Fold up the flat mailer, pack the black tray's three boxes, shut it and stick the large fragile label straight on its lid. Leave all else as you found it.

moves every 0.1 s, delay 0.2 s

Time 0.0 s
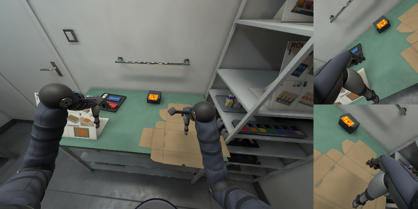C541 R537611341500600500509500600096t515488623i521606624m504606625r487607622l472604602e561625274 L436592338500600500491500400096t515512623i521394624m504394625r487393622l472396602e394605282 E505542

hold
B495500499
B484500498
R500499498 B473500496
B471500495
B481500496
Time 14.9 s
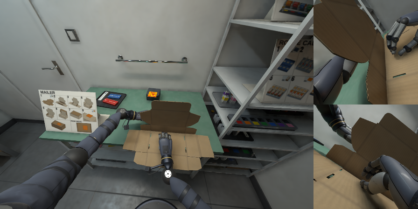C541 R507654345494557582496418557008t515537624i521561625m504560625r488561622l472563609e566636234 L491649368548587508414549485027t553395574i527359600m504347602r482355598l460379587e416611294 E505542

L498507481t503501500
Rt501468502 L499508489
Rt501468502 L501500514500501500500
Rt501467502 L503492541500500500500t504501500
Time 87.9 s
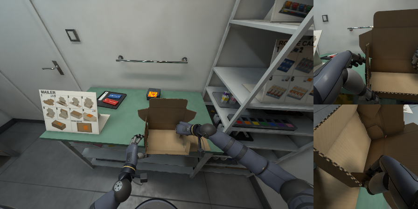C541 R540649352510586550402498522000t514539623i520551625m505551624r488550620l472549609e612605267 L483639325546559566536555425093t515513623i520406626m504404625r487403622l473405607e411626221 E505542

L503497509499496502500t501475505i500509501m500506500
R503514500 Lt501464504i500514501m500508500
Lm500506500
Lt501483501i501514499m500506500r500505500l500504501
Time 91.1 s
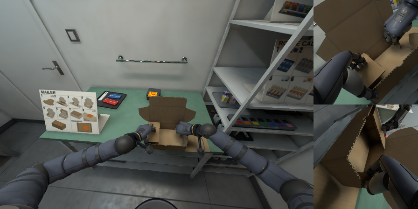C541 R540649353510586550403498522000t514540622i520552626m505551624r488550620l473549609e612605267 L492638337519596519461525411076t516505624i521414625m504415625r487420621l473417610e398608285 E505542

L505516499488506510500
L497511496492512506500
L490506494495518503500
L487504497496519501500
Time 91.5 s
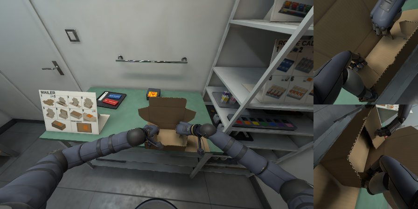C541 R540649353510586550403498522000t514540622i520552626m505551624r488550620l473549609e611605267 L495643336502600505451505413074t516504624i521414625m504415625r487418622l473417610e403606292 E505542

L488503501497519501500i500494500m500493500r500491500l500495500
L489503503498519501500i500501500m500499500r500501500l500492499
L489503504498519501500i500501500m500501500r500505500l500502500
L490503507499518501500t498496500i500505500m500505500l500505500
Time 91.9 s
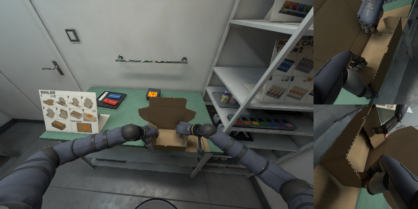C541 R540649353510586550403498522000t514540622i520552626m505551624r488550620l473549609e611605267 L491643334501600501428501430076t517503625i521412625m504412625r488413622l472414610e396599293 E505542

L491503508499518500500t499492501i500499501m500498500r500496500l500497499
L491503510499518500500t499496500i500494500m500494500r499492500l500490498
L492503512499518500500r499490499
L494502513499518501500t500501499r499494499l500496499
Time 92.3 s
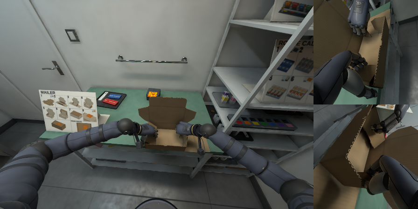C541 R540649353510586550403498522000t514540622i520552626m505551624r488550620l473549609e611605267 L488644336501600501412501453069t515498625i521414626m504413625r488413622l472413609e393593294 E505542

L496502514499519501500m500499500r500499500
L498502516499519500500r500502500
L498502517500518500500
L499501519500518500500r500502500
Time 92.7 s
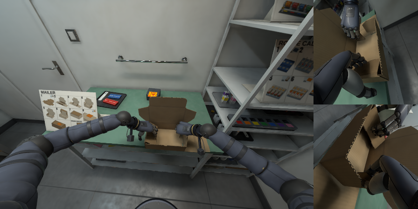C541 R540649353510586550403498522000t514540622i520552626m505551624r488550620l473549609e611605267 L486644341500600500402500479075t515498624i521409625m504407625r487405621l472406608e395590299 E505542

L500501518500517500500
L500501512500511500500m499502500
L500501505
R502513499
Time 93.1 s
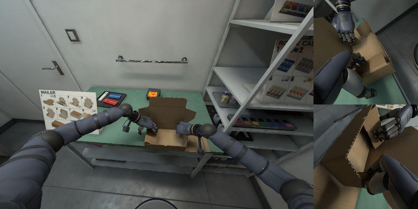C541 R540649352510586550403498522000t514540622i520552626m505551624r488550620l473549609e611605266 L485644348501600500400501505075t515498624i521408625m504407625r487408621l472406608e401589303 E505542

hold
Lm500502501
hold
L501503503t500495500i500501500m500501500r500505500l500504501
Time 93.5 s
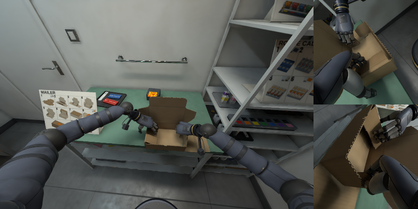C541 R540649352510586550403498522000t514540622i520552626m505551624r488550620l473549609e611605267 L485644348501600500400501506075t515498624i521408625m504407625r487408621l472406608e401589303 E505542

L503505504m501500500
L504506504500501501500t500495500r500505500l500504501
L505506504t500494501i500505501m500502500
L505504504500501500500
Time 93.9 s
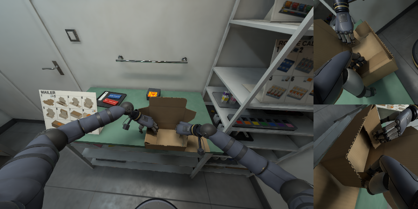C541 R540649353510586550403498522000t514540622i520552626m505551624r488550620l473549609e612605267 L486645349500600500400500506071t515494624i521409625m504408625r487412621l472410609e402590304 E505542

Lt500494500i500506500m500504500r500503500l500503500
L500502502
Li499504500r500503500
Lt500505500i500502500m500503500r500499500l500499500
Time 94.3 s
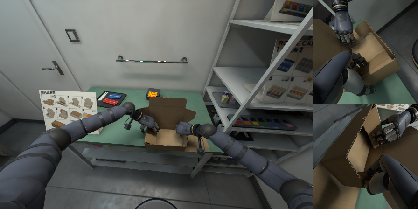C541 R540649352510586550403498522000t514540622i520552626m505551624r488550620l473549609e611605267 L488646350500600500400500508060t515487625i521413625m504411625r488415621l472414609e404590305 E505542

Lm500504500l500498500
L498503502499500499500t500497500i499500500m500505500r500505500l500506500
L496506502499500497500t500496500i499500500m499500500r500505500l500506500
L494508502500500495500t500496500m500499500r500505500
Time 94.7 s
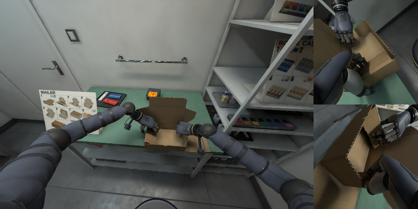C541 R540649352510586550403498522000t514540622i520552626m505551624r488550620l473549609e611605267 L487646350501600500400501508063t515491625i522413625m504412626r488415621l472413609e403590304 E505542

L493508502500500494500t500496500r500499500l500505500
L493508502499500494500l500506500
L493508503499500494500l500506500
L494507502499500495500t500497500l500506500
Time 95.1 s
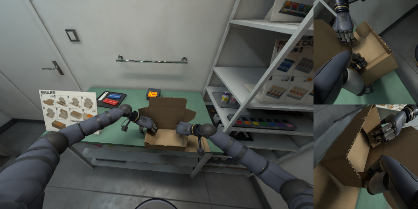C541 R540649352510586550403498522000t514540622i520552626m505551624r488550620l473549609e611605267 L485648350508600500401508508058t515485625i521412625m504412626r487416622l472421609e402593302 E505542

Lt500497500r500501500l500501500
L499502502t500496500
hold
L500500502t499496500
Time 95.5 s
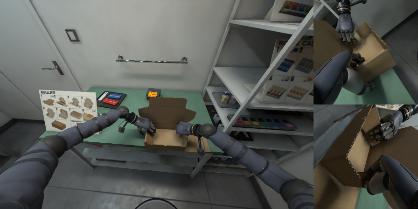C541 R540649352510586550403498522000t514540622i520552626m505551624r488550620l473549609e611605267 L484650350514599499401514508054t516481625i521413625m504412626r487416621l472423609e400595299 E505542

hold
Lt500496500
L500500501t500496500
Lt500496500
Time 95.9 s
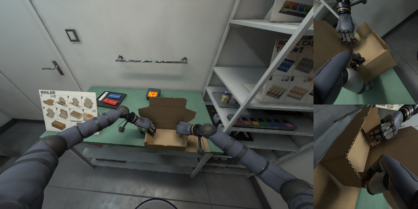C541 R540649352510586550403498522000t514540622i520552626m505551624r488550620l473549609e611605267 L484650350514599499401514508050t515477625i521413625m504412626r487416621l472423609e400595299 E505542

Lt500496500
L499500502t500496500r500501500
Lt500496500
Lt500496500
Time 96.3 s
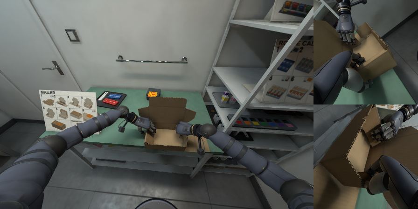C541 R540649352510586550403498522000t514540622i520552626m505551624r488550620l473549609e611605267 L484649350514599499401514508046t515473625i521413625m504412626r487416622l472423609e400594299 E505542

L500500502t500497500r500501500
Lt500497500
Lt500497500
Lt500497500
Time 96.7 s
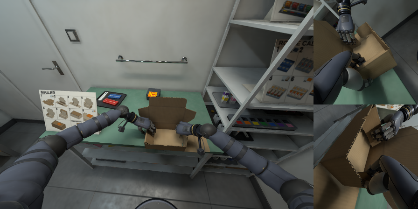C541 R540649352510586550403498522000t514540622i520552626m505551624r488550620l473549609e611605267 L484649350514599499401514508041t515468625i521413625m504412626r487416622l472423609e400594300 E505542

Lt500497500r500501500
Lt500497500
Lt500497500
Lt500496500
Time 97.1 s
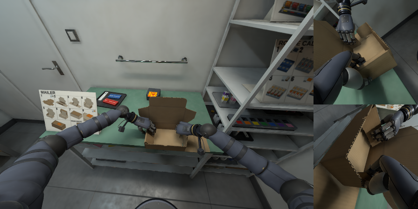C541 R540649352510586550403498522000t514540622i520552626m505551624r488550620l473549609e611605267 L484649350514599499401514508037t515465625i521413625m504412626r487415622l472423609e400594300 E505542

hold
Lt500494497i500504500m500502499l500493500
Lt501483493i500510500m500505499r500502500
Lt503474487i500516499m500508499r500504500
Lt503474487i500516499m500508499r500505500
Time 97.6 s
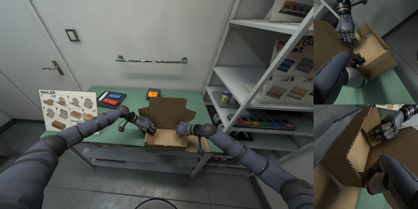C541 R540649352510586550403498522000t514540622i520552626m505551624r488550620l473549609e611605267 L484649350514599499401514508034t516462624i521413625m504413625r487415622l472419609e400594300 E505542

Lt503475488i500515498m500507499r500504500l500503500
Li500511498m500505500r500504500
Lt502480491i500509498m500504500r500504499
Lt501482492i499508499m500503500r500504499l500503500
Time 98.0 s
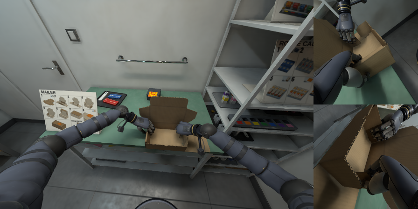C541 R541649353510586550403498523000t514540622i520552626m505551624r488549620l473548609e612605266 L483650350513599499401513508010t517450620i521427625m504422624r487421622l472418609e400594299 E505542

Lt501482492m500503500r500504500
Lt501481491i499507499m500503500r500503500l500503500
Lt501479490i500508498m500504499r500503500l500503500
Lt501477490i500509498m500504499r500503500
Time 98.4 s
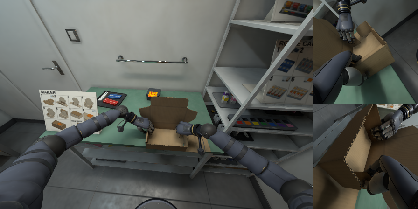C541 R541649353510586550403498523000t514540622i520552626m505551624r488549620l473548609e612605266 L483650350513599499401513508006t517449621i520430625m504426624r487426621l472421609e400594299 E505542

Lr500503500l500503500
Lr500503500
Lr500503500l500503500
Li500510497
